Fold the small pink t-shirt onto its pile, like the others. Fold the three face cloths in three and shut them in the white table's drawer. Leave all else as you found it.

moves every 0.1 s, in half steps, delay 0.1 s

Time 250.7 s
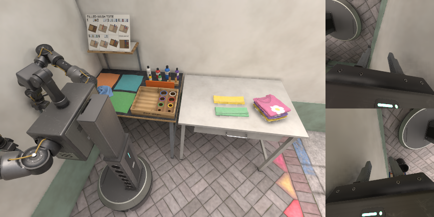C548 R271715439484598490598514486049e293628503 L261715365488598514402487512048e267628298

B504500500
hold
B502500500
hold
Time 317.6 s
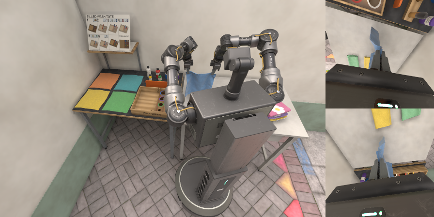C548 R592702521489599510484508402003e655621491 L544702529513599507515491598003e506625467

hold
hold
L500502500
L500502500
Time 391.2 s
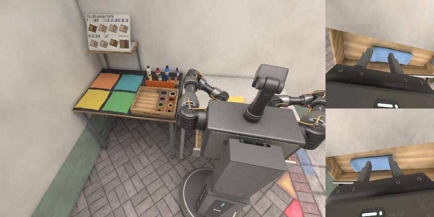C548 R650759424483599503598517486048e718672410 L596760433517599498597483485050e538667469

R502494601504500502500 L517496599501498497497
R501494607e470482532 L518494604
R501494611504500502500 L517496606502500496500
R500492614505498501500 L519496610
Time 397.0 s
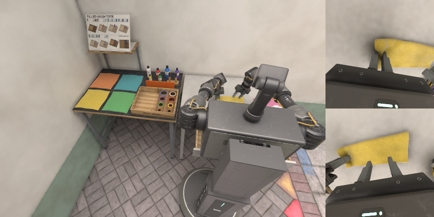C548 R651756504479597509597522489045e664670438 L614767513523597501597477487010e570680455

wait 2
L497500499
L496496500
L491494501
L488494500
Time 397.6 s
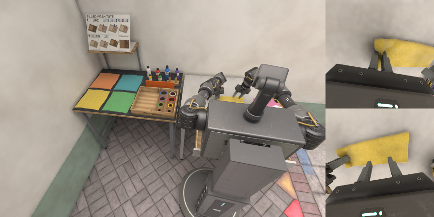C548 R651756505479597509597522489045e664670438 L614766513523597501597477487010e569679456

L482494501
L478496502
L470496501
L466496502
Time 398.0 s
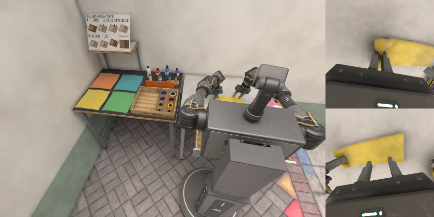C548 R651756505479597509597522489045e664670438 L609766513523597501597478487010e563676460

L459496501
L459498501
L462498502
L467498499
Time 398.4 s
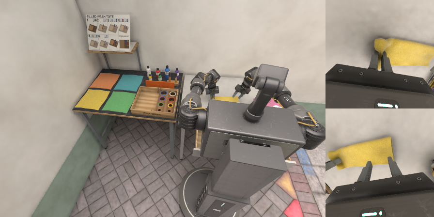C548 R650756505479597509597522489045e664670438 L601765513523597501597478487010e552673465

R500500500 L474498499
L481500500
L491500501
hold
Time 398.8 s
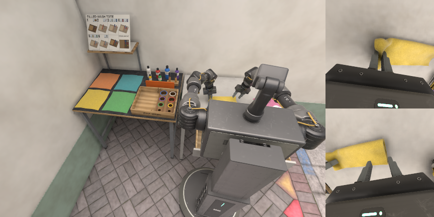C548 R650756505479597509597522489045e664670438 L597765514523597501597477487010e547672467

hold
hold
R499506503503500501500
R497514507503502501503
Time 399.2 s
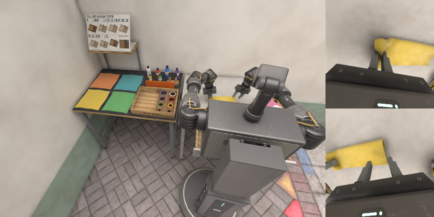C548 R650756505479597510597523489045e664670438 L597765514523597501597478487010e547672466

R496524509504502500500
R496530512504500500504
R496532509
R497530507502500499500
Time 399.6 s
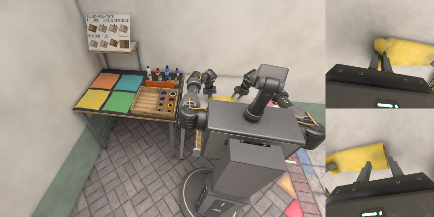C548 R650762507478597512597523489049e659675437 L597765514523597501597478487010e547672466

R499524505
R499520503502500499500
R500516500
R500516500
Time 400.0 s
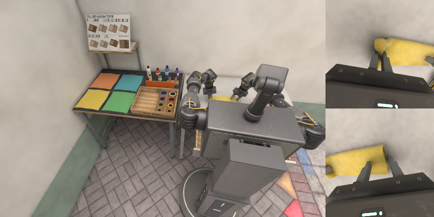C548 R649766507479597513597522489049e656679437 L597765514523597501597478487010e547672466

R500512500
R500508500
hold
hold
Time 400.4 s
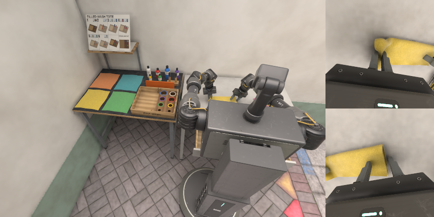C548 R649767507479597513597522489049e655681436 L597765513523597501597478487010e547672466

R498506501500500500493
R494506501500500500486
R489506502
R488504503501500502479
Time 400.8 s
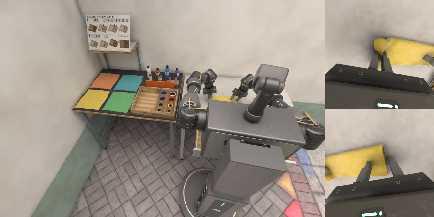C548 R649767508480597513597521488050e655681436 L597765513523597501597478487010e547672466

R485504502
R485504502499500503472
R485504502
R489500502501500502490
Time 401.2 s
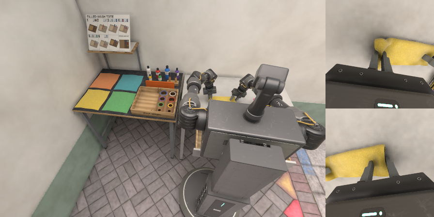C548 R646768508479597512597522489022e653681436 L597765513523597501597478487010e547672466

R494500501503500501493
R494500501
R496500500500500500500
R500500500
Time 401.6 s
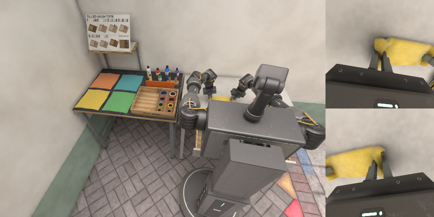C548 R645767508479597514597523489016e653681437 L597765513523597501597478487010e547672466

R502502499
R500502500500500500492
R500502500500500500492
R502504499499500498494
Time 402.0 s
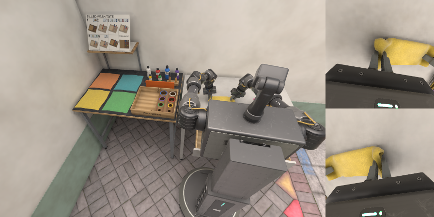C548 R645767508479597513597523489011e653680437 L597765513523597501597478487010e547672466

R502506499499500498494
R502506499500500500495
R503506498500500500495
R503506498499500498495
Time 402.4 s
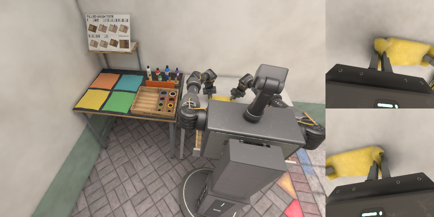C548 R645767508478597513597523489010e653680437 L597765513523597501597477487010e547672466

hold
hold
R503500498 L500496500
R503494498 L500492500
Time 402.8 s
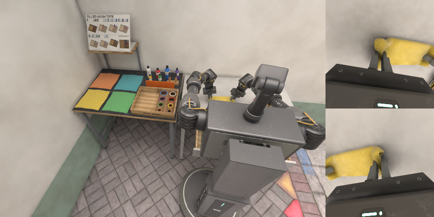C548 R645767508479597513597523489010e653680437 L597765513523597501597478487010e547672467

R504486495500500500500 L501486497
R503476493 L500480496
R502468492 L500476493500498500500
R501466490 L500476493
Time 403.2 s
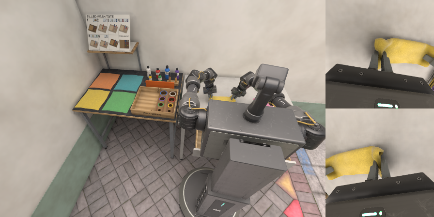C548 R645763507479597513597523489009e658675437 L597761513523597501597477488010e544669468

R501470490 L501480490
R500476488498498501500 L498482489
R501484478 L499486479
R500490465 L499490468
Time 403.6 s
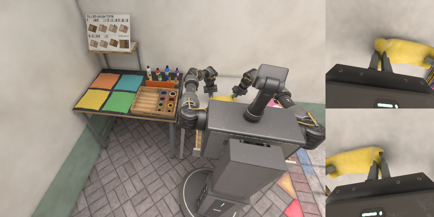C548 R645758505479597513597523490009e668671437 L597757510523597501597477488010e540666469

R500492449498500501500 L501492451
R500492434e589506473 L500494437
R500492423497500499500 L498494427498502501500
R499494421 L499494424
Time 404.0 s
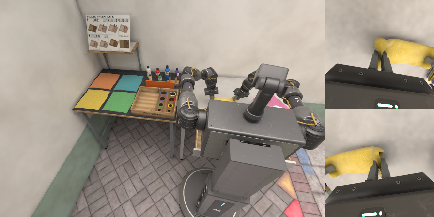C548 R645756492479597512597522490009e686671431 L597756498523597501597478488010e532664470

R499496424496500500500 L498496427
R499498428 L498496431
R499498447497502502500 L499498447
R499500463 L500498465498502501500
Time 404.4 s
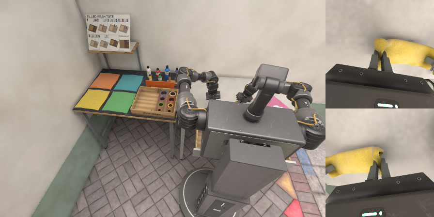C548 R645755478479597511597523489009e697673426 L597755484523597501597478487010e526664470

R500500481 L500500484
L500500496
hold
hold
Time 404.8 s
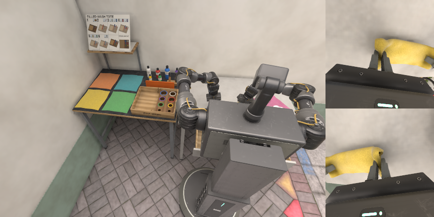C548 R645755476478597510597523488009e699673425 L597755482522597500597478487010e526664470

hold
R500500488 L500500488
R500500477 L500500477e498496501
R500500458497500499500 L500500461e496496500
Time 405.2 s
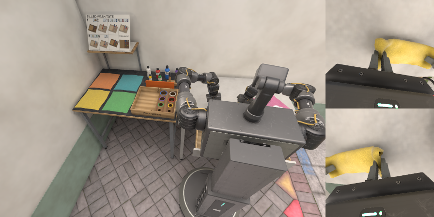C548 R645755474478597511597523488009e700673424 L597755480522597500597478487010e526664470

R502500441 L501500443498502501500e497502499
R502500425496502500500 L501498427e497504499
R502502413 L502500417498502501500e500504500
R501502408496502500500 L502502413
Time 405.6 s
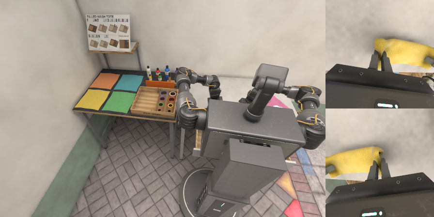C548 R645755459479597509597522487009e708675418 L598755466522597499597478486010e526665470

R502500410 L502502413498504501500
R500502411497502502500 L500502414
R500502414 L499500417
R499504417496502500500e522500478 L498502419498502501500
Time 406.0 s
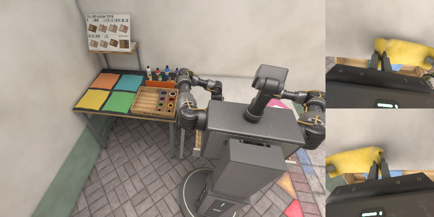C548 R646756441478597508596523486009e715677411 L598755448522597498596478485010e529667470

R498506419e518482487 L498506422
R497508420 L498510422
R497510420 L497512420500504500500
R497514420497502499500 L498514422
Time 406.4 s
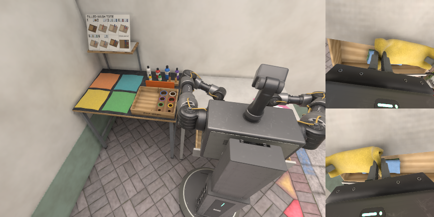C548 R645757424478597506596523485009e718677408 L598757432522597497596478484010e536671469

R498518422 L497518425
R497520432498502501500 L497518437498502501500e546520487
R497520441498502501500 L497520441e543522486
R498522450 L498522450e537526485
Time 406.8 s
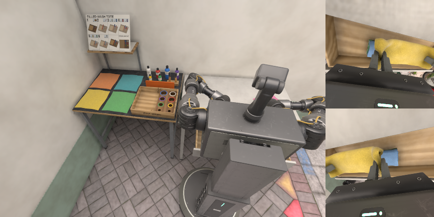C548 R645761410478597506596523484009e720682404 L597761418522597496596478484010e545676466

R499526456497500499500 L498526457500502500500e532532483
R498532462 L497532464e526532485
R498534466497502499500 L498534469e519536484
R499536475 L498536473
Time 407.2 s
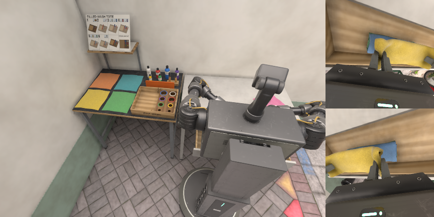C548 R644767401478597504596522483009e720689401 L597767410522597496596478483010e551683463

R500536481 L498536480
R500538488 L498538489
R500538493 L499538494
R500538496 L498538497
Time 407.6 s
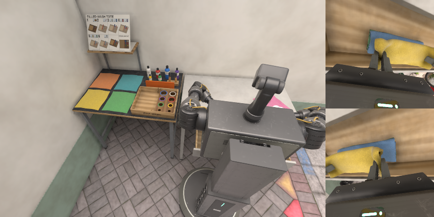C548 R644775398478598504596522483009e720696396 L597775407522597496596478483010e550691460

R501538497 L498538497
R499534498 L499534498500502500500
R500532500 L499530498
R500528500 L500526500
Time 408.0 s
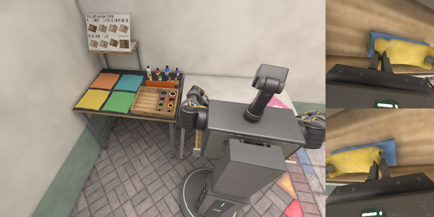C548 R644783398478598504596522483009e720701392 L597782407522597496596478483010e547698458

R500524500 L499526498
R502520499 L498522501
R500518500 L500520500
R500516500 L500516500
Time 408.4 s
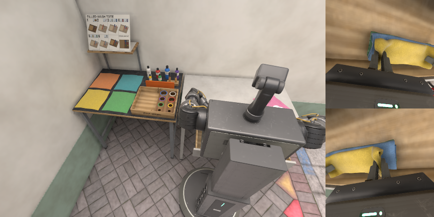C548 R644787398478598504596522483009e720703390 L597787407522597496596478483010e545702457

R500510500 L500510500
R500504500
hold
hold
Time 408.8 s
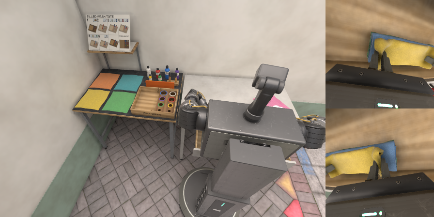C548 R644789398478598504596522483009e720704389 L597789407522597496596477483010e544702456

R500500500
R500500500500500500510 L500500500500500500510
R503500501500500500507 L496500500501500502506
R506498499498500497518 L494498501500500504518
R510498497499500494500 L491496501501500506500
R511498498499500494521 L489498502501500506520
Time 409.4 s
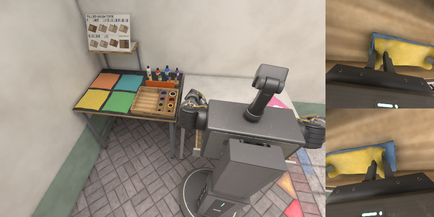C548 R645789398480598503596521483017e719704390 L596789407520598496596479483016e545702457

R513498499499500494500 L486500504501500506500
R513498499499502491513 L486498504502500508519
R512498497499500491500 L487498501502500508500
R512498497499500491506 L488498500501500509506
